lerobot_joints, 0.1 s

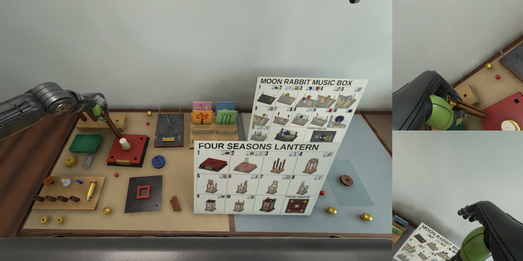R joints 116 48 -74 82 82 -97 32, 530 -289 572, -1 0 -100, 100 0 -1, 96, tips 15 -12 123, 21 106 124, 4 106 125, -13 107 122, -28 104 102. L joints 61 70 -74 105 52 -53 46, 509 347 184, 0 0 -100, -100 0 0, 4, tips 15 -32 124, 16 -58 126, 6 -45 63, -10 -43 56, -22 -42 51. Torso joints 475. Base. Head 0 55. Camera 95 1 683, 57 0 -82, 0 -100 0
{"right_j1.pos": 116.3, "right_j2.pos": 48.5, "right_j3.pos": -73.7, "right_j4.pos": 82.5, "right_j5.pos": 82.0, "right_j6.pos": -97.3, "right_j7.pos": 32.4, "right_grip.pos": 100, "right_thumb_x.pos": 15.0, "right_thumb_y.pos": -12.1, "right_thumb_z.pos": 123.1, "right_index_x.pos": 21.1, "right_index_y.pos": 105.7, "right_index_z.pos": 124.2, "right_middle_x.pos": 4.0, "right_middle_y.pos": 106.4, "right_middle_z.pos": 125.3, "right_ring_x.pos": -12.5, "right_ring_y.pos": 106.7, "right_ring_z.pos": 121.6, "right_little_x.pos": -28.1, "right_little_y.pos": 104.4, "right_little_z.pos": 102.2, "left_j1.pos": 60.9, "left_j2.pos": 70.1, "left_j3.pos": -73.9, "left_j4.pos": 105.4, "left_j5.pos": 51.6, "left_j6.pos": -52.7, "left_j7.pos": 45.5, "left_grip.pos": 4, "left_thumb_x.pos": 14.9, "left_thumb_y.pos": -32.5, "left_thumb_z.pos": 124.5, "left_index_x.pos": 15.8, "left_index_y.pos": -57.5, "left_index_z.pos": 125.7, "left_middle_x.pos": 6.2, "left_middle_y.pos": -45.1, "left_middle_z.pos": 62.5, "left_ring_x.pos": -9.7, "left_ring_y.pos": -43.3, "left_ring_z.pos": 55.7, "left_little_x.pos": -22.0, "left_little_y.pos": -41.8, "left_little_z.pos": 51.1, "t1.pos": 475.0, "forward.pos": 0.0, "left.pos": 0.0, "turn_left.pos": 0.0, "pan.pos": 0.1, "tilt.pos": 55.0}

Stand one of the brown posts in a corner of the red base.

{"right_j1.pos": 116.3, "right_j2.pos": 48.5, "right_j3.pos": -73.7, "right_j4.pos": 82.5, "right_j5.pos": 82.0, "right_j6.pos": -97.3, "right_j7.pos": 32.4, "right_grip.pos": 100, "right_thumb_x.pos": 14.9, "right_thumb_y.pos": -12.0, "right_thumb_z.pos": 123.1, "right_index_x.pos": 21.1, "right_index_y.pos": 105.6, "right_index_z.pos": 124.3, "right_middle_x.pos": 3.9, "right_middle_y.pos": 106.3, "right_middle_z.pos": 125.3, "right_ring_x.pos": -12.6, "right_ring_y.pos": 106.7, "right_ring_z.pos": 121.6, "right_little_x.pos": -28.2, "right_little_y.pos": 104.3, "right_little_z.pos": 102.2, "left_j1.pos": 60.7, "left_j2.pos": 70.0, "left_j3.pos": -73.9, "left_j4.pos": 105.3, "left_j5.pos": 51.3, "left_j6.pos": -52.4, "left_j7.pos": 45.7, "left_grip.pos": 0, "left_thumb_x.pos": 16.5, "left_thumb_y.pos": -46.9, "left_thumb_z.pos": 119.5, "left_index_x.pos": 17.8, "left_index_y.pos": -42.8, "left_index_z.pos": 120.1, "left_middle_x.pos": 6.2, "left_middle_y.pos": -45.1, "left_middle_z.pos": 62.3, "left_ring_x.pos": -9.8, "left_ring_y.pos": -42.6, "left_ring_z.pos": 55.9, "left_little_x.pos": -21.3, "left_little_y.pos": -41.0, "left_little_z.pos": 51.1, "t1.pos": 475.0, "forward.pos": 0.1, "left.pos": 0.0, "turn_left.pos": 0.0, "pan.pos": -0.1, "tilt.pos": 54.9}
